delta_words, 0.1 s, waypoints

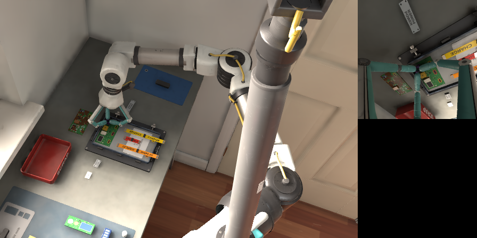R -110 1257 791, -10 99 -5, 19 -3 -98, 11, tips 0 -11 167, 10 6 167, -11 7 168. Camera 2037, 10 83 55, 99 -11 0

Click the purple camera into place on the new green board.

R down 4 tipaway 0 close 11t500505497i494496497m508495496
